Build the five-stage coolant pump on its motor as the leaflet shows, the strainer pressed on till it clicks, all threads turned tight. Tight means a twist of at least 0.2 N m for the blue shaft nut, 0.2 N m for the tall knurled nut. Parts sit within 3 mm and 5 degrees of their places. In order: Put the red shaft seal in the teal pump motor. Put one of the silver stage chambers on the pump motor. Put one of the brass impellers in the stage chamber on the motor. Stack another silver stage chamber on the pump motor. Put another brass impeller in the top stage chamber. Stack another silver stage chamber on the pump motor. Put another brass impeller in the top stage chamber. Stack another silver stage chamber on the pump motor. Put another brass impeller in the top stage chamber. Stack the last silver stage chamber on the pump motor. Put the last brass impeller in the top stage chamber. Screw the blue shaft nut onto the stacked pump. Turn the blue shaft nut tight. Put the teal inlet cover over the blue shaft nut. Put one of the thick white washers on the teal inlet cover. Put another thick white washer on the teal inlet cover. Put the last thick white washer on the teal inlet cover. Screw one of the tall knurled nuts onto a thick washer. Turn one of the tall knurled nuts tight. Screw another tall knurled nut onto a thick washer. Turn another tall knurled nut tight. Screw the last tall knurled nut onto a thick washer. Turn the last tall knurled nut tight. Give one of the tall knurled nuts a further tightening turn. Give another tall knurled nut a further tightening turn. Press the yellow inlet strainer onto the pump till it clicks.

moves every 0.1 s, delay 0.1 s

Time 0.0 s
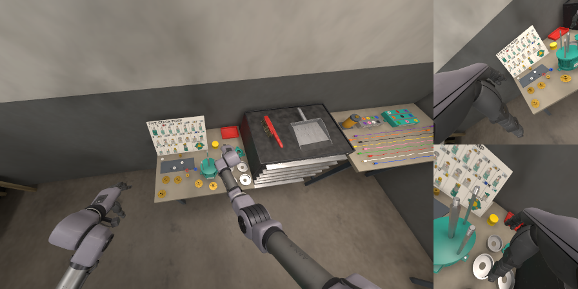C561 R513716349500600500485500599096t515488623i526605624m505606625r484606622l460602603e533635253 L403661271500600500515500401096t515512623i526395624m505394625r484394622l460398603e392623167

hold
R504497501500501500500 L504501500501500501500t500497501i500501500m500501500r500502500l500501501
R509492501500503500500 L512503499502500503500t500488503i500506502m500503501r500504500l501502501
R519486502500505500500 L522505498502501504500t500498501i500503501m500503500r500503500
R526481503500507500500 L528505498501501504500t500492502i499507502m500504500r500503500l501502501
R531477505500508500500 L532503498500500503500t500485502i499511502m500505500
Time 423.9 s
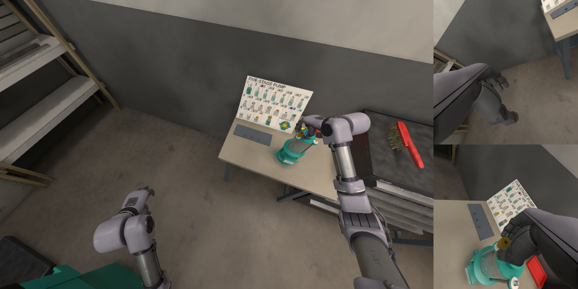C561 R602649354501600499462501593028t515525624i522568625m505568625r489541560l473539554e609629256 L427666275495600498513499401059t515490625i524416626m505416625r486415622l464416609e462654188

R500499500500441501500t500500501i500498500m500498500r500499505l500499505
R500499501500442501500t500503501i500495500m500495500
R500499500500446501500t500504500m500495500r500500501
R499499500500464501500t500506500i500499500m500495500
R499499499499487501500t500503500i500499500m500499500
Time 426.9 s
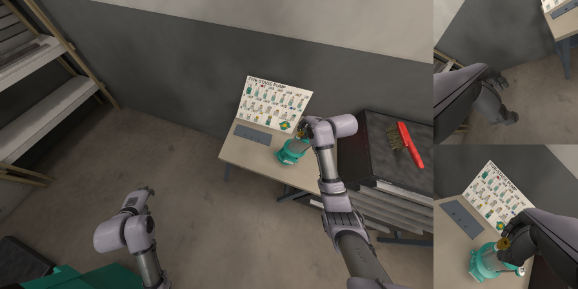C561 R601649354502600499492501600028t514524624i522568625m505567625r488541558l473538553e605632256 L428666275495600498513499401059t515490625i524416626m505416625r486415622l464416609e462654188

R501500499500443502500r500499506l500499505
R501498500500442502500m500501500r500499505
R501499500500442502500m500499501r500500504l500500502
R501499501500443502500t500504501i500497501m500496501
R501499500500446501500l500500501
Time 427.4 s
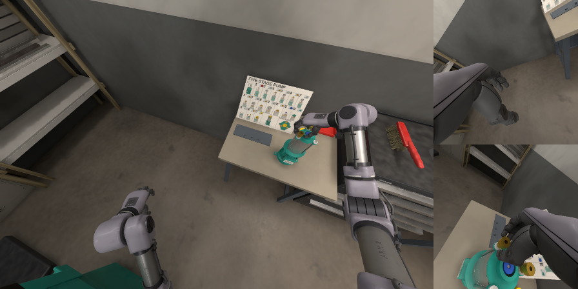C561 R602649354501600500415501553028t515524624i522569625m505567625r489540566l473538559e610621265 L427666276495600498513499401059t515490625i524416626m505416625r486415622l464416609e462654188

R498498500500463501500t500504500i500495500m500495500
R499499499500487500500t500503499i500498499m500499499
R501501499499519499500t501513496i499493498m500494497r500500499l500500499
R501501499499543499500t503528490i499486496m500487494r500500497l500500498
R499501499500554500500t505538482i498479492m500480490l500500497
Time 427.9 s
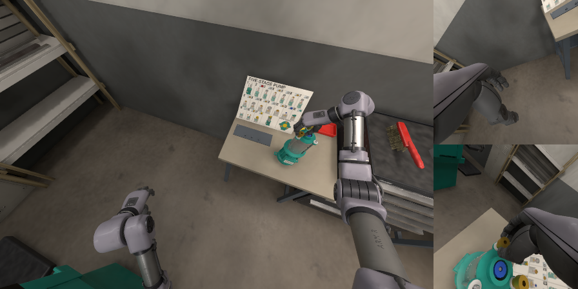C561 R602649354501600499409501542017t514531624i522564625m505563625r489540565l473538558e607618271 L427666276495600498513499401059t515490625i524416626m505416625r486415622l464416609e462654188

R499501500500556500500i498478491r500500497
R499500500501556501500t506536482r500500497l500500498
R499500501501557500500t506536483i498480492m500482491l500500498
R499500501501557500500t506533484i498481493m500483492r500500497l500500498
R499500502501558500500t506530487i499483494m500485493l500500498
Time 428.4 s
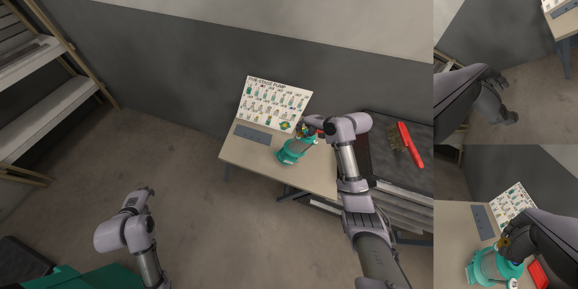C561 R601649354500600499488501599016t514532624i522563625m505562624r489540560l473538555e607631256 L427666275495600498513499401059t515490625i524416626m505416625r486415622l464416609e462654189

R500500502501557500500t505527489i499486495m500487495r500501497l500501498
R500500502500556500500t504525490m500488495l500501498
R500500502500557499500t504523492i499487496m500490496r500501498l500501498
R500500501500557499500t504522492i499489496m500491496r500501498
R500500501499558499500t504522493r500501499l500501499
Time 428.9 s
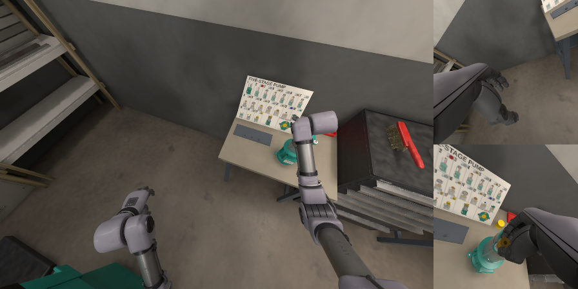C561 R602649354499600500572501569017t514530624i522563625m505561625r488542557l473539552e584639264 L427666275494600498513499401059t515490625i524416626m505416625r486415622l464416609e462654189

R500500501499553499500t504521493r500501499
R500500501500534498500t504524491i499488496m500490496l500501499
Rt504526490i499487496
Rt505529488i499486495m500488494
Rt505530488i499484495m500487494
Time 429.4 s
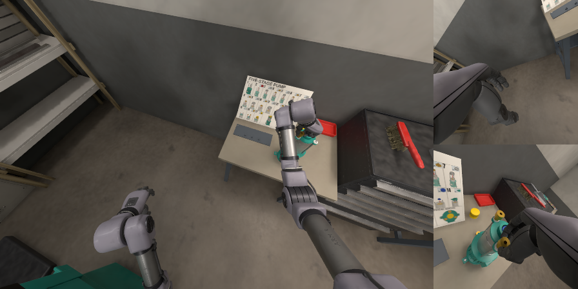C561 R602649354500600500599500516016t515531624i522563625m505561625r488543556l472540551e569633276 L427666275495600498513499401059t515490625i524416626m505416625r486415622l464416609e462654188

R501500501500501500500t503523492i499488496m500490496
R501500501500505500500t501508498i500496499m500497499
R501500501500505500500t500499500i500501500m500501500
R500500501500484500500
R500501501500459500500t501500500i500501500m500501500
R500501500500445500500t501500500i500501500
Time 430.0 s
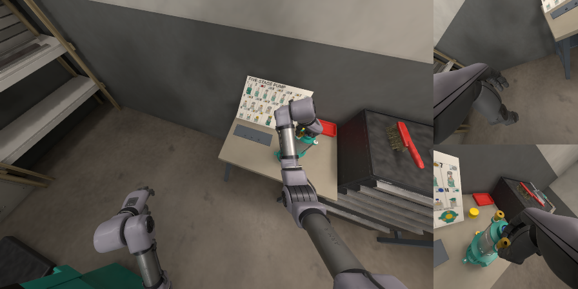C561 R602649355500600500596500528021t514528624i522564625m505564625r488543556l472540551e573636272 L427666276495600498513499401059t515490625i524416626m505416625r486415622l464416609e462654188

R500500499500442500500t500498500i500504500m500502500
R500499499500442500500t499498499m500503500
R500499499501445501500t499498499i500502500
R499499499501458501500t500499500m500503500r500499504l500499503
R500499499500472501500i500501500r500499505l500499504
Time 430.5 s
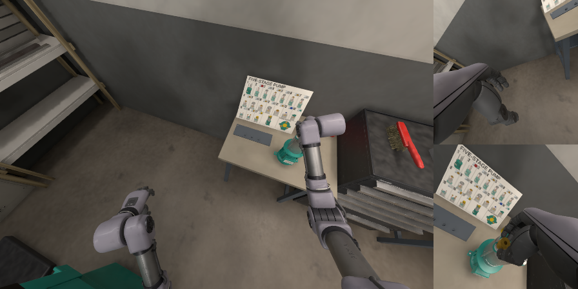C561 R602649354501600500528500596027t514525624i522568625m505566625r488543556l472540551e597636257 L428666276495600498513499401059t515490625i524416626m505416625r486415622l464416609e462654188

R499500500500479501500r500499506l500499504
R500500500500481501500r500499505l500499505
R501500500500481501500r500499505l500499504
R501500500500478501500l500499504
R500500500500465500500
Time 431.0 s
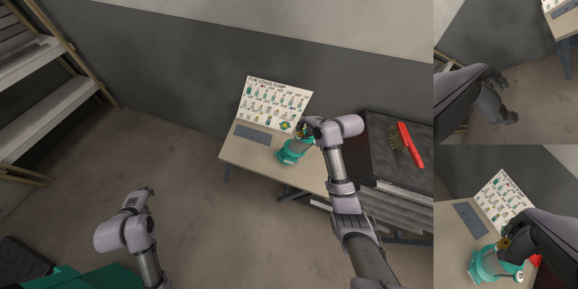C561 R601649354500600499493501600028t515525624i522568625m505568625r489541564l473538557e606632256 L428666275495600498513499401059t515490625i524416626m505416625r486415622l464416609e462654188

R500500499500452500500
R502499500500445501500
R502499500500443501500t500501500i500499500m500499500
R500499500500442501500t500504500i500496500m500495500
R499499500500445501500
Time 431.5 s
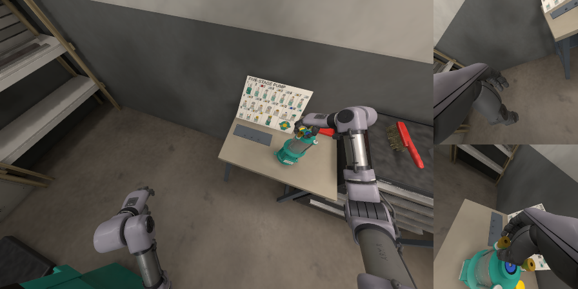C561 R602649354501600500415501552027t515526624i522568625m505568625r489541565l473538560e607619270 L428666276495600498513499401059t515490625i524416626m505416625r486415622l464416609e462654188

R498499500500464501500t500504500i500496500m500495500
R499499500500488500500t500504500i500496500m500500499
R501501499499519499500t501508498i500497499m500497499l500500499
R500501499499543499500t502521493i499491497m500491496r500500498l500500498
R499501499499554500500t504532486i499484494m500485493r500500497l500500497
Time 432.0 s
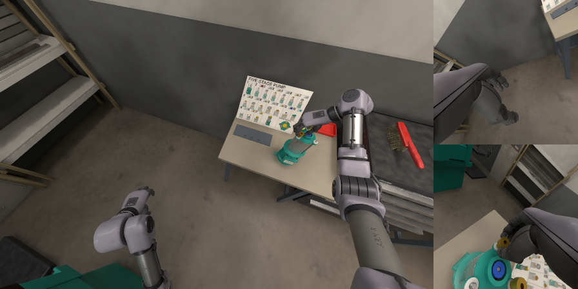C561 R602649354500600500406500533019t514530624i522564625m505563625r489541565l473538559e607618271 L427666276495600498513499401059t515490625i524416626m505416625r486415622l464416609e462654188

R498500500500556500500t506537482i498480492m500481491r500500497
R498500500501556500500r500500497l500500498
R498500500501557500500t507536482i498479492m500481491r500500497l500500498
R498500501501557501500l500500498
R498500502501556500500t506534484i498481493m500483492r500501497l500500498
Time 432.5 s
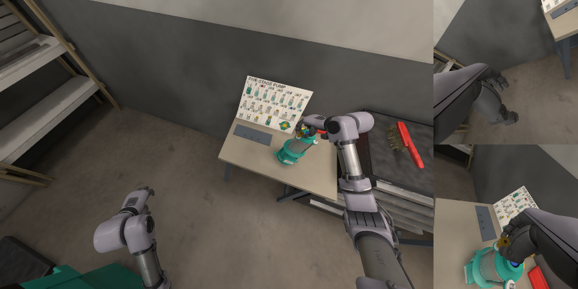C561 R602649354500600499477501597016t514532624i522563625m505562624r489541560l473538555e607631255 L428666275495600498513499401059t515490625i524416626m505416625r486415622l464416609e462654189

R499500502501558500500t506531486i499483494m500485493l500501498
R499500502500557499500t505528489i499485495m500487495r500501497l500501498
R500500502500557499500t505526490i499487495m500489495r500501498l500501498
R500500502500558499500t505524491i499488496m500491496
R500500502500558499500t504522493i499490497m500492497r500501499l500501499
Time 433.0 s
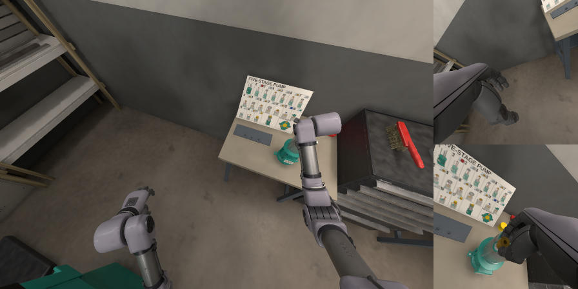C561 R602649354499600500572501569016t514530624i522562625m505561624r488542556l473539552e579638267 L427666275494600498513499401059t515490625i524416626m505416625r486415622l464416609e462654189

R500500502499554499500t503516495i499493498m500494498
R500500502499538499500t501506498i500498499m500498499
R500500501500518499500t500501500i500501500m500500499r500499501l500499501
R500500501500486499500t501500500m500501500
R499500501500459499500i500501500
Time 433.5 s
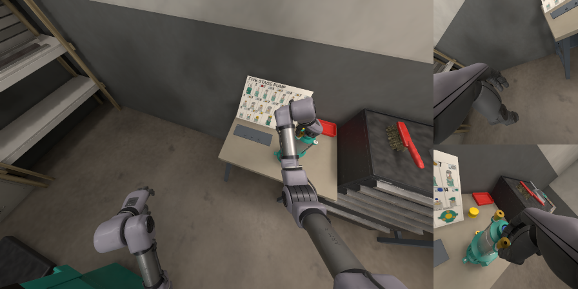C561 R602649355499600500599501513020t513528624i522563625m505562624r488542556l473539552e570634275 L427666276495600498513499401059t515490625i524416626m505416625r486415622l464416609e462654188

R500500500500446500500t501500500i500501500m500501500
R500500499500442500500t500498500i500503500m500502500
R499499500501442500500t500495500i500505500m500505500r500499502l500500502
R499499499501442500500r500499505l500499504
R500499499500442501500t501499500r500499505l500499505
